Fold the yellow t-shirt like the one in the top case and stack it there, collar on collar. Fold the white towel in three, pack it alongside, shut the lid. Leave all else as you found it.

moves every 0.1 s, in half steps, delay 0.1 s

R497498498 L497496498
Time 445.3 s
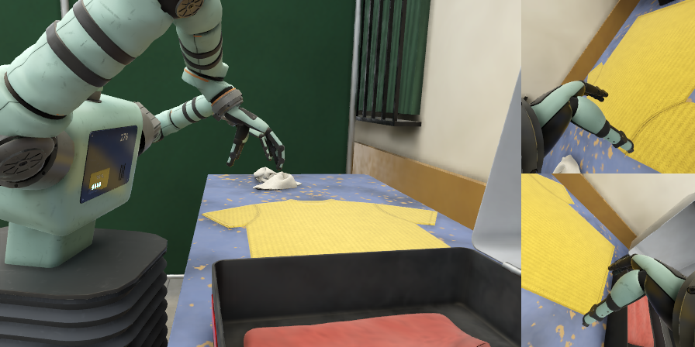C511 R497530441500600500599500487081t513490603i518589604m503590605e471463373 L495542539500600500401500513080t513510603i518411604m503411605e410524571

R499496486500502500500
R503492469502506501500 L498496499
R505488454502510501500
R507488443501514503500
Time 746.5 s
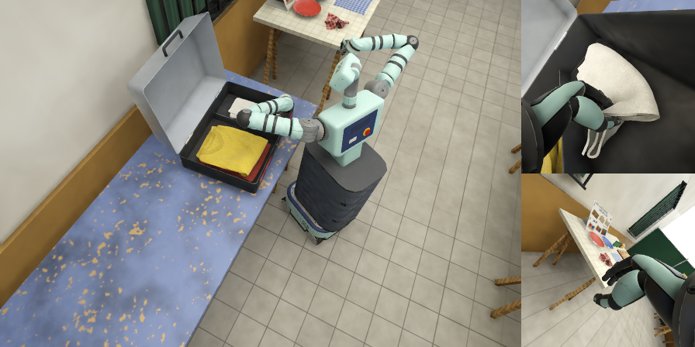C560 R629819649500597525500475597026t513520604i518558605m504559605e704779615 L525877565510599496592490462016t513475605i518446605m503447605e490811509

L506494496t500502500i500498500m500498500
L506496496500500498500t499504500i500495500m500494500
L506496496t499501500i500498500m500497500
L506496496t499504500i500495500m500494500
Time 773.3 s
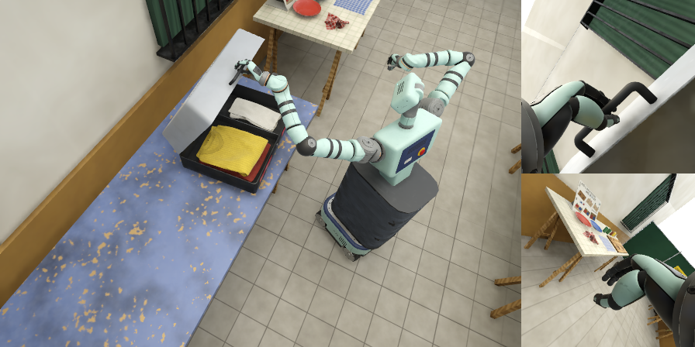C560 R694820619500597525500475597026t513520604i518558605m504559605e770779585 L482757536416542535539591484005t513470604i518452605m504451605e559790455

L486496504 B492495500
L488496504 B493496500
L490496504 B494497500
L490498504 B494497500
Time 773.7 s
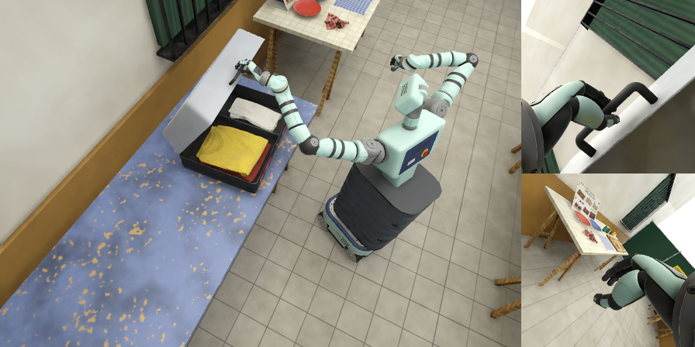C560 R698819617500597525500475597026t513520604i518558605m504559605e773779583 L482756535416542535539591484005t513470604i518452605m504451605e562790457

L492498504 B495497500
L494496502 B496497500
L496496502 B496498500
L498496502 B497498500
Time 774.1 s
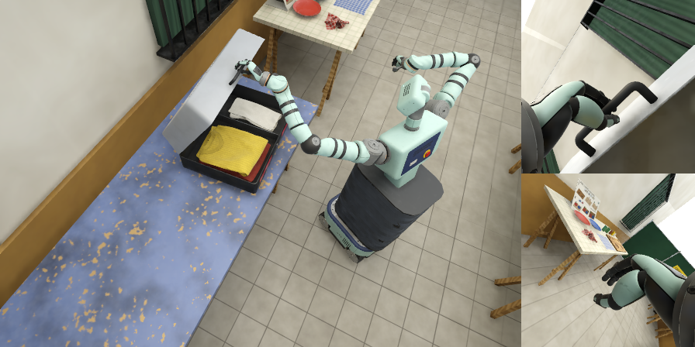C560 R700819616500597525500475597026t513520604i518558605m504559605e775779582 L482757535416542535539591484005t513470604i518452605m504451605e563790458

L498496500 B498498500
hold
L500496498
hold
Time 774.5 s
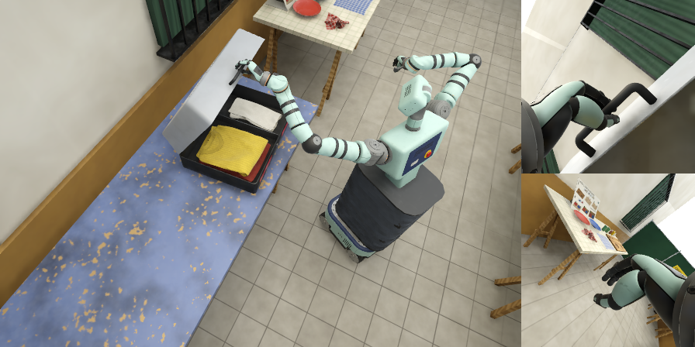C560 R700819616500597525500475597026t513520604i518558605m504559605e776779582 L482757535416542535539591484005t513470604i518452605m504451605e564790459

hold
hold
L504496498
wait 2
L512504492
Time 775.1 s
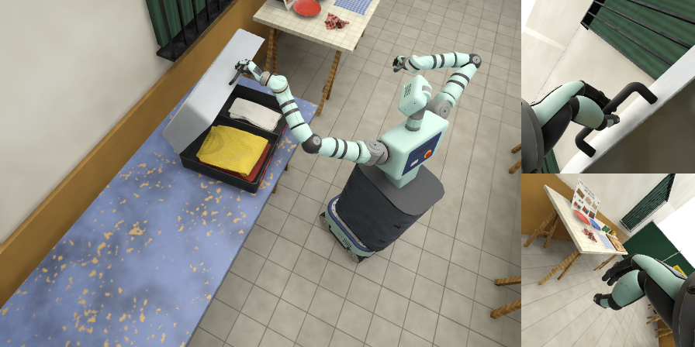C560 R700819616500597525500475597026t513520604i518558605m504559605e776779582 L482757535416542535539591484005t513470604i518452605m504451605e564790459

L522510486
L526512486500500502500
L528514486
L530514488
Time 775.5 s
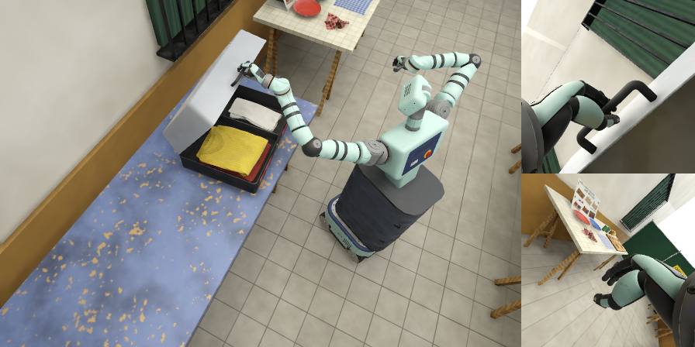C560 R700819616500597525500475597026t513520604i518558605m504559605e776779582 L486759533416541535538591484005t513470604i518452605m504451605e565792452

L530516488500500500500
L532518488
L532520486
L534522484502500502500t500499500
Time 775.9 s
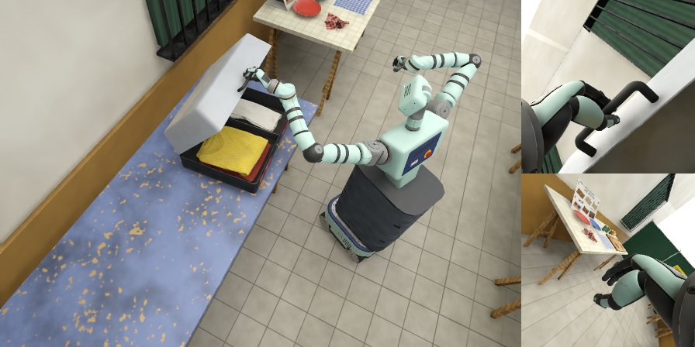C560 R700819616500597525500475597026t513520604i518558605m504559605e776779582 L493764531416541535538591484006t513470605i518452605m504451605e566792445

L536522484
L536524486
L536526486500500500500
L536526484500500502500t500498499
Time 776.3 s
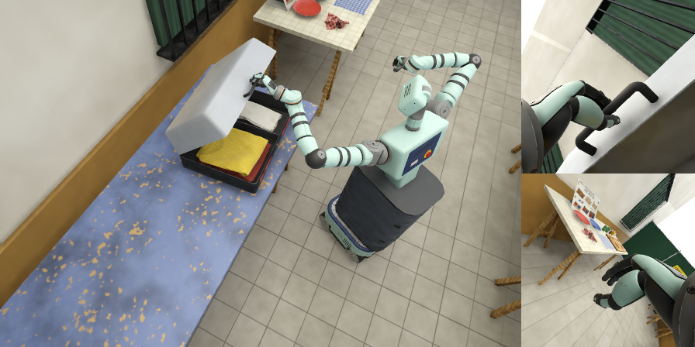C560 R700819616500597525500475597026t513520604i518558605m504559605e776779582 L500770528415539535536592485007t512471605i518452605m504451605e568792438

L536528484
L536530484500500502500t501497499
L536530484
L536532484t500496499
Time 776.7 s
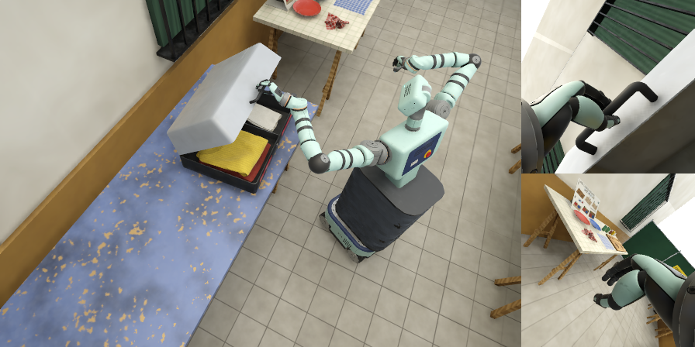C560 R700819616500597525500475597026t513520604i518558605m504559605e776779582 L507778524414537535535593486007t513471605i518452605m504451605e571791432

L536534486502500500500
L536536486502500502500
L534534486t500496499
L532534486500500502500
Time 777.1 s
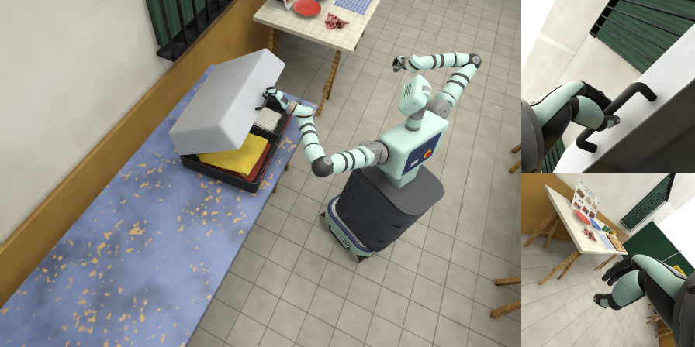C560 R700819616500597525500475597026t513520604i518558605m504559605e776779582 L515787521414536536533593487006t513471604i518452605m504451605e574791428

L532536486t500495499
L530536488
L528538488500500500500
L528536488500500502500
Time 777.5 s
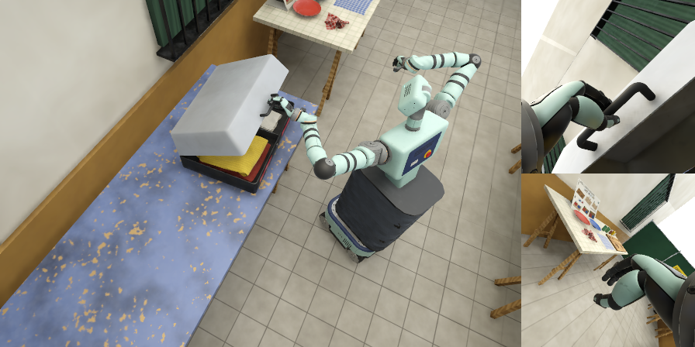C560 R700819616500597525500475597026t513520604i518558605m504559605e776779582 L521796519413535536532594487006t513470604i518452605m504451605e575790426

L528536490
L526536490
L524534490502500502500t500495499
L522532490
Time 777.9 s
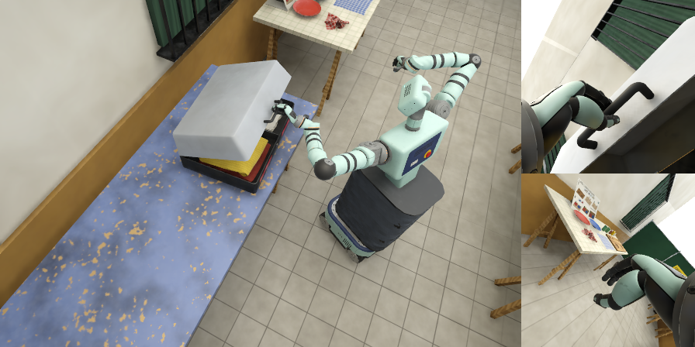C560 R700819616500597525500475597026t513520604i518558605m504559605e776779582 L526805517413534536531594487006t512470605i518452605m504451605e575791426

L520530492
L520530492t501495499
L520528492500500502500
L516528492
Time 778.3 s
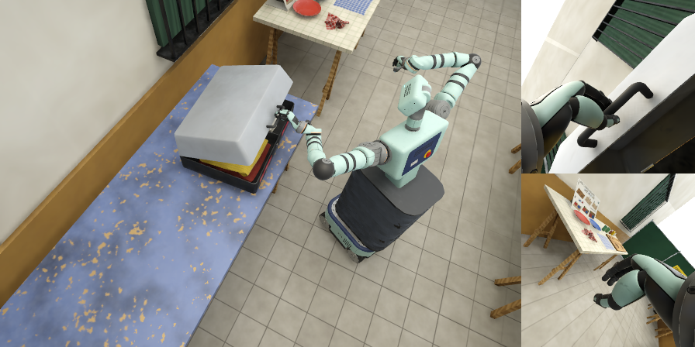C560 R700819616500597525500475597026t513520604i518558605m504559605e776779582 L530813515413532536530595488006t513470605i518452605m504451605e574792427

L516524494t500494499
L516522494500498500500
L514518496
L510510496500500500500t500494498
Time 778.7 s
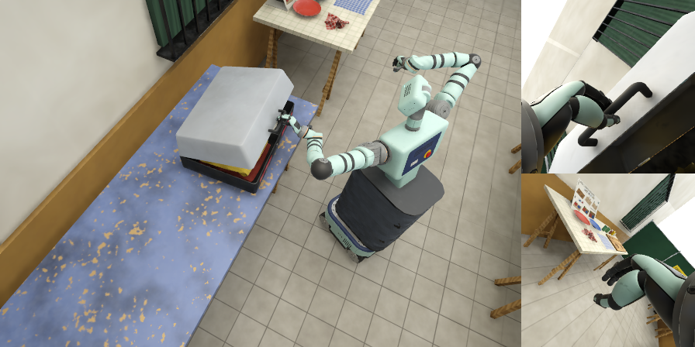C560 R700819616500597525500475597026t513520604i518558605m504559605e776779582 L532819514412532536529595488006t513470605i518452605m504451605e572795429

hold
L504494498
hold
L506494498
L508504496t501495498
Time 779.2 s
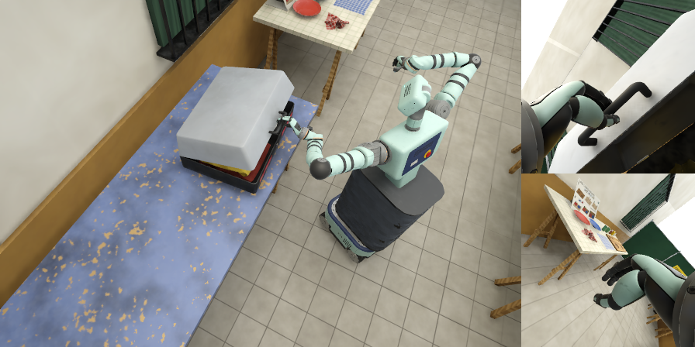C560 R700819616500597525500475597026t513520604i518558605m504559605e776779582 L532821514412532536529595488005t512470605i518452605m504451605e572795429

L510514496500500502500
L512520496
L514524494
L514526494
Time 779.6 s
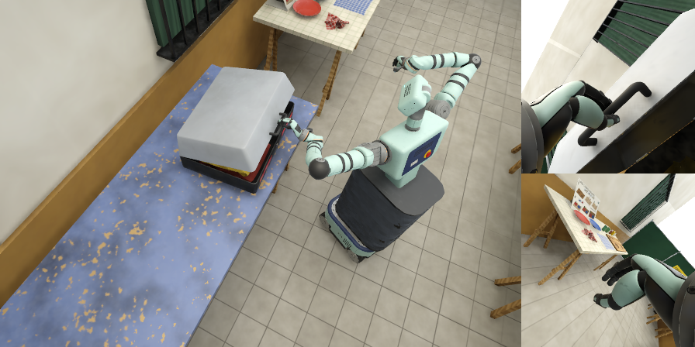C560 R700819616500597525500475597026t513520604i518558605m504559605e776779582 L534825514412531536528595488005t513470604i518452605m504451605e570797431

L514530494502500502500
L514532494
L514532496
L514534496t500494498e488522518
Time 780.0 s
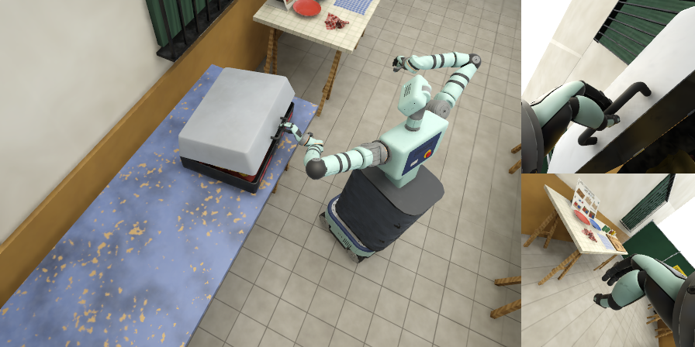C560 R700819616500597525500475597026t513520604i518558605m504559605e776779582 L536833513412529537527596489005t513470604i518452605m504451605e568802433

L514534494500500502500e488522520
L514532496
L512530496
L510528496
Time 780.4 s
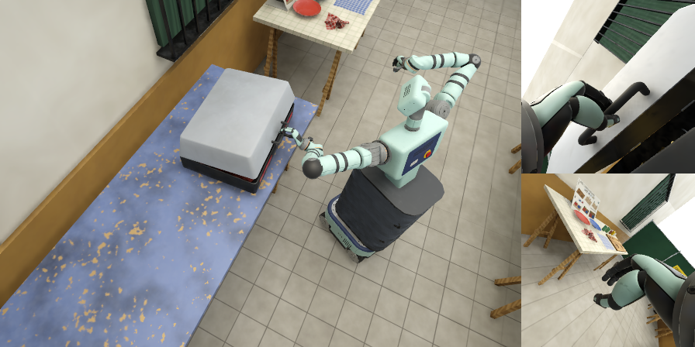C560 R700819616500597525500475597026t513520604i518558605m504559605e776779582 L537842512411528537526596489005t513470604i518452605m504451605e565807437

L510526496
L508522496500500502500
L508518496t500494499
L506508498
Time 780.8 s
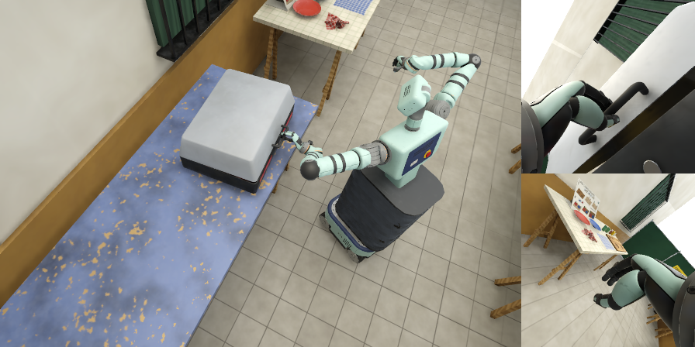C560 R700819616500597525500475597026t513520604i518558605m504559605e776779582 L538849512411527537525596489005t513470604i518452605m504451605e564814438

hold
hold
hold
L504498498
L506502498
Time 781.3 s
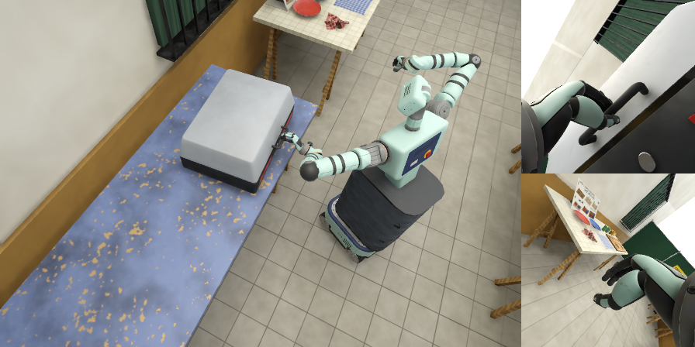C560 R700819616500597525500475597026t513520604i518558605m504559605e776779582 L538850512411527537525596489006t512470605i518452605m504451605e564815438

L506502498
L504502498t500494498
L504502498
L506502498
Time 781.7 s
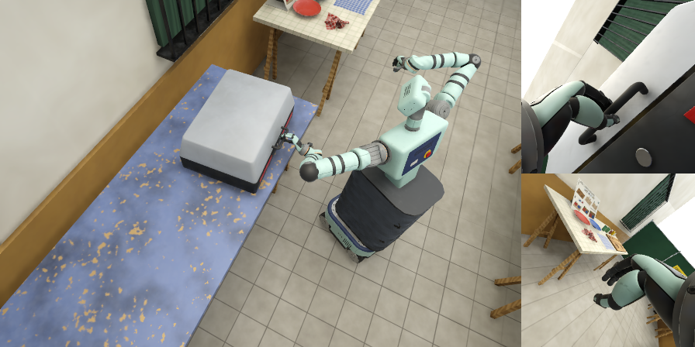C560 R700819616500597525500475597026t513520604i518558605m504559605e776779582 L538852512411527537525596489005t513470605i518452605m504451605e564816438

L506500498t500494498
L504500498
L506502498
L506502496502500500500
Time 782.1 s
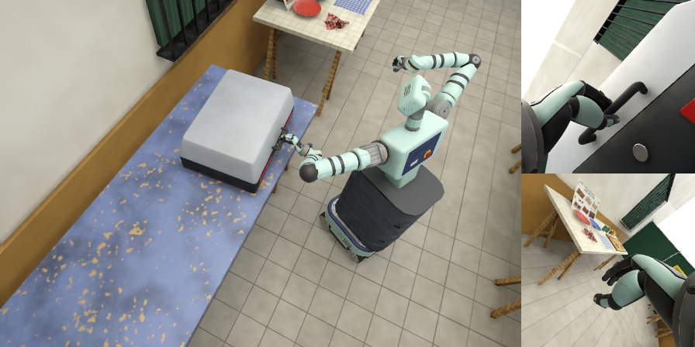C560 R700819616500597525500475597026t513520604i518558605m504559605e776779582 L538853512411527537525596489004t512468604i518452605m504451605e564818438

L504502498
L504504498t500498499
L502504498e502514498
L502506498t501501500e504520496
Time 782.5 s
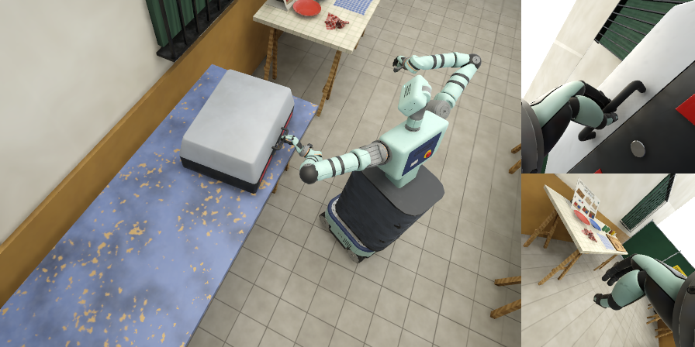C560 R700819616500597525500475597026t513520604i518558605m504559605e776779582 L539854512411527537525596490001t513465603i518451605m504451605e565820437

L502506498t500504501
L502506498500500502500t500504502
L502506500t500504501i499505499
L502508500e502518500
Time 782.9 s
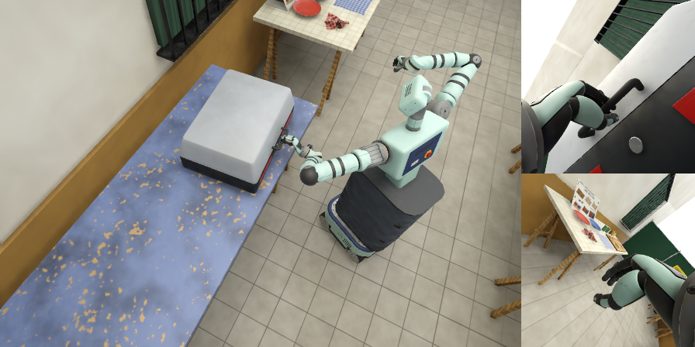C560 R701819616500597525500475597026t513520604i518558605m504559605e776779582 L539856511411526537524597490007t513468604i518447606m504451605e565823437

L500510498t500501500i499509498m500501500e504520494
L500512498i500510498
L500512498i500513497m500502500
L500498498500500500500i499515496
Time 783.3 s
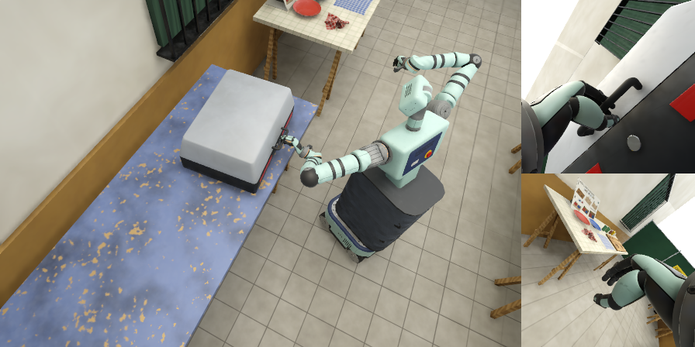C560 R701819616500597525500475597026t513520604i518558605m504559605e776779582 L539857512411525537524597491011t513470604i518443607m504449606e565825436

Li499518496m500504499
Li499517495
Li499516495m500502499
Li499517494
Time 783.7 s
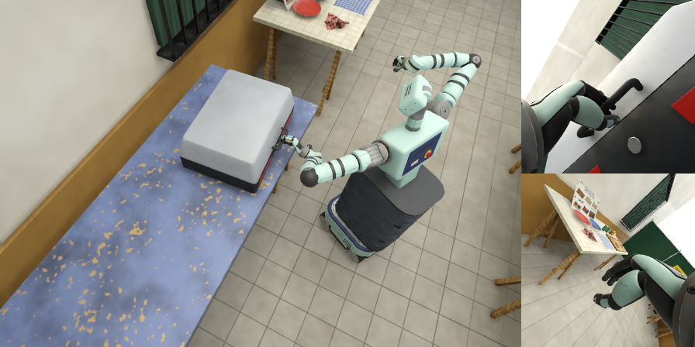C560 R700820616500597525500475597026t513520604i518558605m504559605e776779582 L539856512411525537523597491007t513470604i518447606m503452605e565824435

Li499517494
L502504496498500498500t500502500i499514495m500498500
L500500498i499514495
L500496498t500502500m500497500
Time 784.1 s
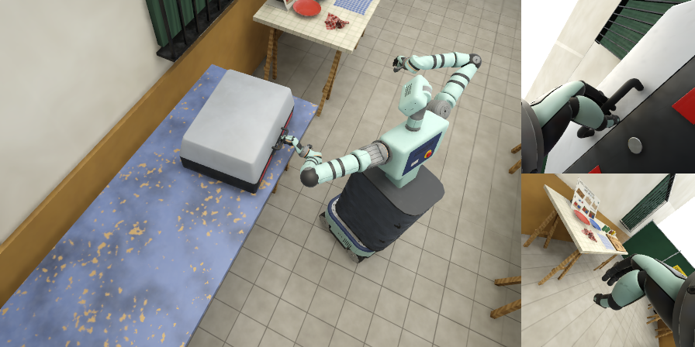C560 R701820616500597525500475597026t513520604i518558605m504559605e776779582 L539855512411526537524597490008t513471604i517450605m503451605e565823435

L500496498t500504500i500509496m500495500
Li500507496
Li500504497
Li500502498
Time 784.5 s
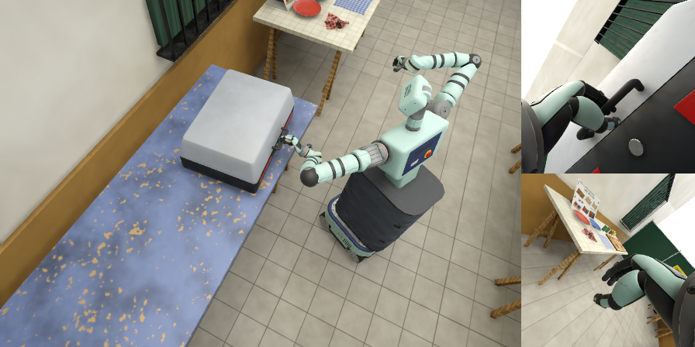C560 R700819616500597525500475597026t513520604i518558605m504559605e776779582 L538855512411526537524596490012t512475604i518453603m503447605e565823435

Lt500503500i500498500m500497500
Li500497500m500497500
Li500496501
Lt500502500i500495501m500498500
Lt500504500i500492501m500497500
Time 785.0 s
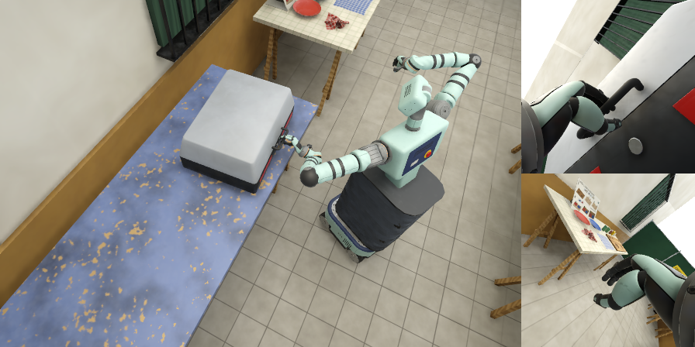C560 R700819616500597525500475597026t513520604i518558605m504559605e776779582 L539855512411526537524596490018t512477604i518449604m503444605e565823435

Li500493501m500497500
Li500495501
Li500497501m500498500
Lt501503500i500496500m500497500
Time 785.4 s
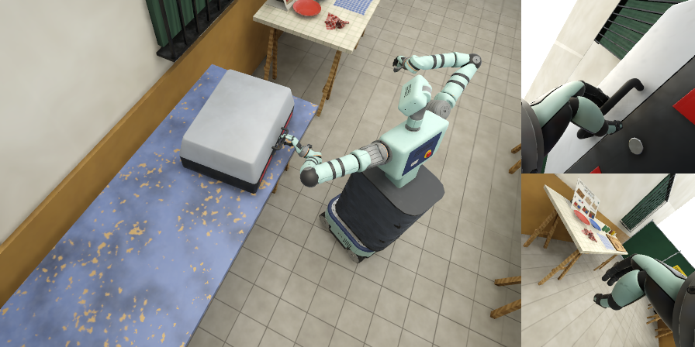C560 R700819616500597525500475597026t513520604i518558605m504559605e776779582 L539855512411526537524596490028t512481604i518441605m503440605e565823435

Li500497500
hold
Lt500502500i500498500m500498500
L508496496t500503500i500498500m500498500e502506494
L514492492m500498500e506510488
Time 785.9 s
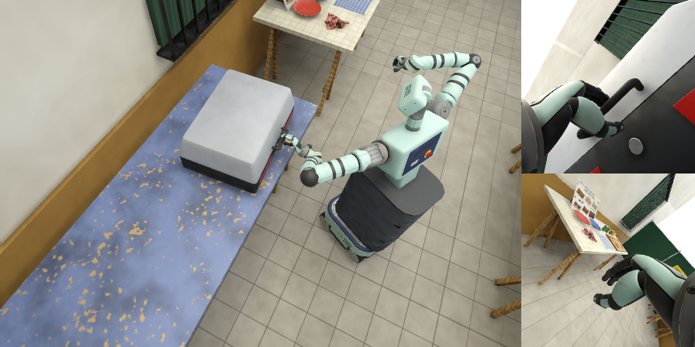C560 R700819616500597525500475597026t513520604i518558605m504559605e776779582 L539855512411526537524596490034t513484604i518437605m503437605e566823435

L518492492t500503500i500497500m500497500
L518492492i500498500m500498500
L518492492t500504500i500496500m500496500
L518492492t500502500i500498500m500498500e504508492
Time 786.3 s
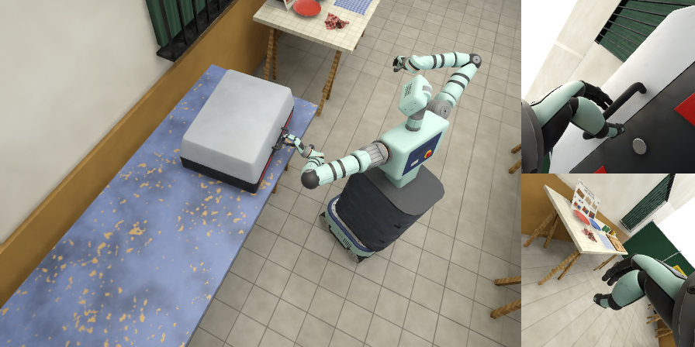C560 R700819616500597525500475597026t513520604i518558605m504559605e776779582 L542854510411526537524596490040t513487604i518434605m503434605e566824433

L518494492t500504500i500496500m500496500e506514492
L518492492t500502500i500498500m500499500e506512490
L518492492t500504500i500496500m500496500
L518494492
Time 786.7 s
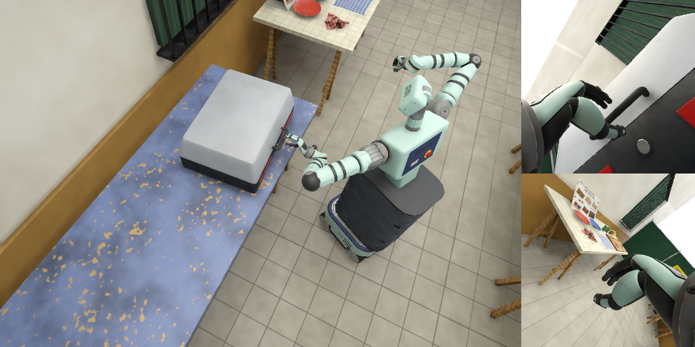C560 R700819616500597525500475597026t513520604i518558605m504559605e776779582 L546853509411526537525596490047t513490604i518431605m503431605e568826430

L512494494
hold
Lt500501500
hold
hold
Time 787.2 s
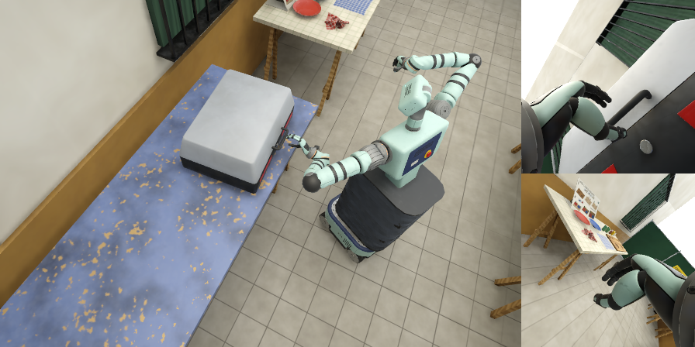C560 R700819616500597525500475597026t513520604i518558605m504559605e776779582 L548853508411526537524596490052t512493604i518428605m503428605e568826430

B493496500
B481488500
B470481500
B461475501
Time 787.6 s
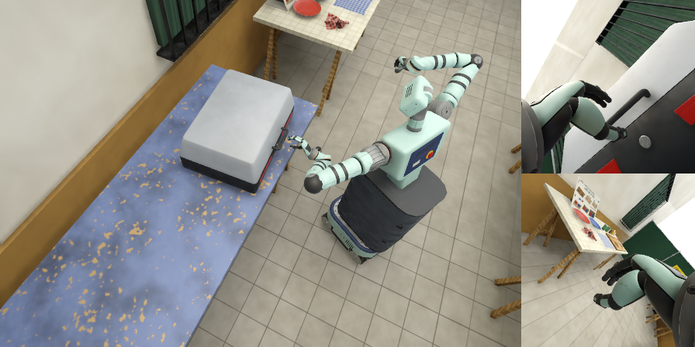C560 R707820613501597525500475597026t513520604i518558605m504559605e784779578 L555853505411527537525596490052t512493604i518428605m503428605e576826426

B456472501
B456473501
B462477500
B472483500
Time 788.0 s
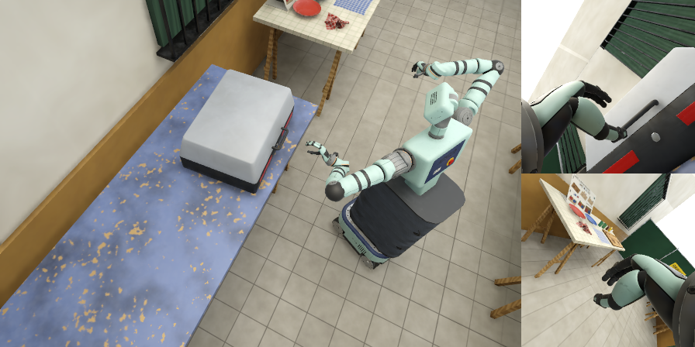C560 R730819603499597526500474597026t513520604i518558605m504559605e803779570 L577852495411526537524597490052t512493604i518428605m503428605e596826417

B485491500
hold
hold
hold
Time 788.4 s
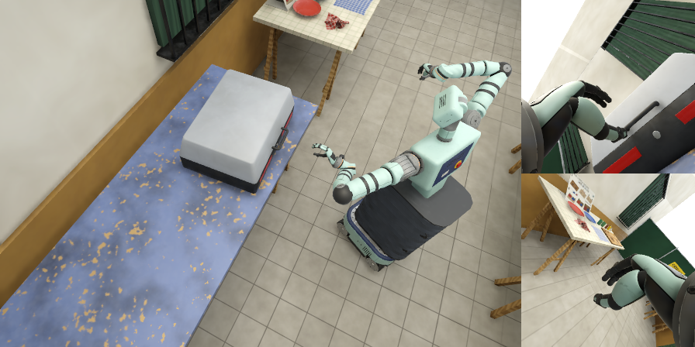C560 R732820602500597525500475597026t513520604i518558605m504559605e807779568 L580853494411526537525596490052t512493604i518428605m503428605e600826416

hold
hold
hold
hold
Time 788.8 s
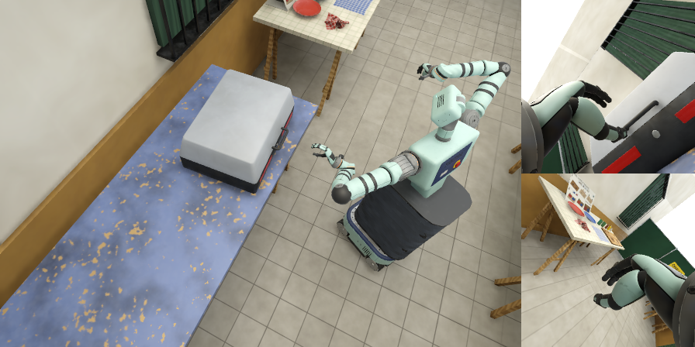C560 R733819602500597526500474597026t513520604i518558605m504559605e808779568 L580852493411526537524597490052t512493604i518428605m503428605e600826415

hold
hold
hold
hold
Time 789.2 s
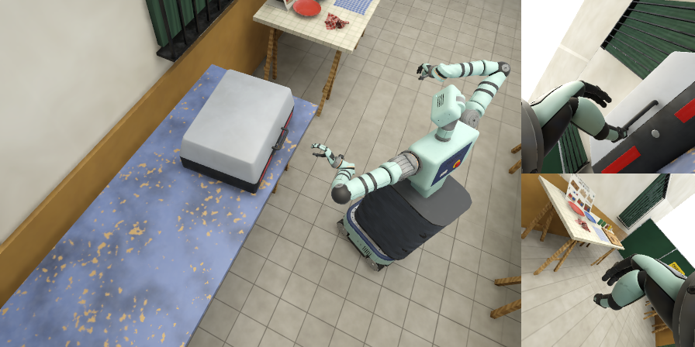C560 R732819602500597525500475597026t513520604i518558605m504559605e807779568 L580853494411526537524596490052t512493604i518428605m503428605e600826416

hold
hold
hold
hold
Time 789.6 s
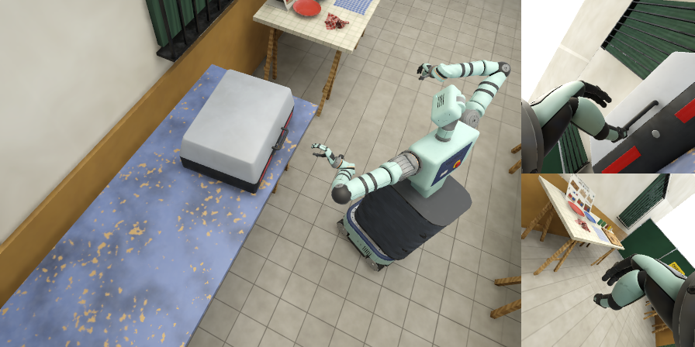C560 R732819602500597525500475597026t513520604i518558605m504559605e807779568 L580853494411526537524596490052t512493604i518428605m503428605e600826416

hold
hold
hold
hold
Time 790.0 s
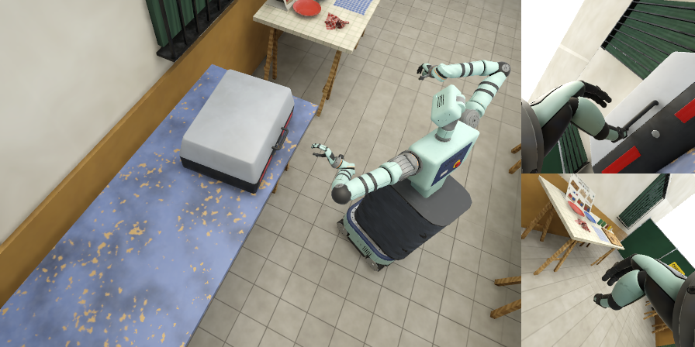C560 R732819602500597525500475597026t513520604i518558605m504559605e807779568 L580853494411526537524596490052t512493604i518428605m503428605e600826416

done
